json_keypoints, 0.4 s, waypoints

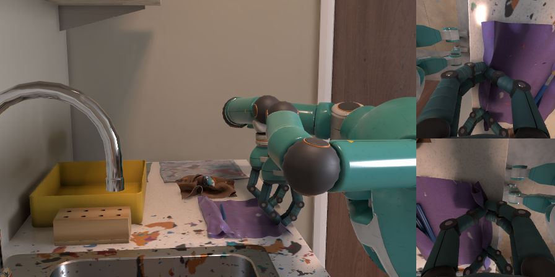R 353 -64 14, -2 1 -100, -100 -1 2, 0, tips 0 -7 142, 12 6 143, -12 7 144. L 353 65 14, -1 0 -100, 100 -1 -1, 0, tips 0 7 142, 12 -7 144, -12 -6 144. Base. Camera 637 1159 412, -11 -98 -18, -99 11 -1
{"right": {"points": [355.5, -65.5, 133.7, 363.0, -63.8, 13.5, 343.0, -64.0, 13.9], "thumb": [0.0, -7.2, 142.1], "index": [11.5, 6.5, 143.3], "middle": [-11.5, 6.5, 143.6]}, "left": {"points": [353.9, 66.0, 134.0, 363.1, 65.3, 14.0, 343.1, 65.5, 14.1], "thumb": [0.0, 6.8, 142.5], "index": [11.5, -6.8, 144.1], "middle": [-11.5, -6.4, 143.7]}, "base": [0.0, 0.0, 0.000]}

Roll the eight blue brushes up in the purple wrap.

{"right": {"points": [350.9, -65.7, 131.0, 357.9, -64.4, 10.8, 337.9, -64.6, 11.3], "thumb": [0.0, -1.2, 140.0], "index": [11.5, 2.3, 142.7], "middle": [-11.5, 2.3, 142.7]}, "left": {"points": [349.7, 65.9, 131.2, 358.4, 65.5, 11.1, 338.4, 65.6, 11.3], "thumb": [0.0, -0.1, 140.6], "index": [11.5, -3.0, 143.0], "middle": [-11.5, -2.0, 142.9]}, "base": [-0.2, 0.2, 0.000]}
